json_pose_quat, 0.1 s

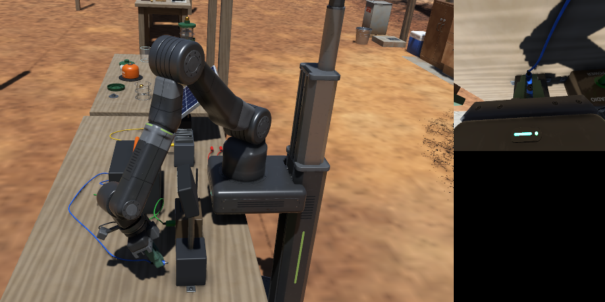R 336 333 54, -46 0 -89, 0 -100 0, 11. Base. Camera 305 1272 864, -13 -88 -45, -99 11 6
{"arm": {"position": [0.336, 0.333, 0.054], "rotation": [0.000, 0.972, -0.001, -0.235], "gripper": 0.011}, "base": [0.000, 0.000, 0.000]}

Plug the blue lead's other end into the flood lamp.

{"arm": {"position": [0.334, 0.333, 0.054], "rotation": [0.001, 0.973, -0.002, -0.231], "gripper": 0.000}}
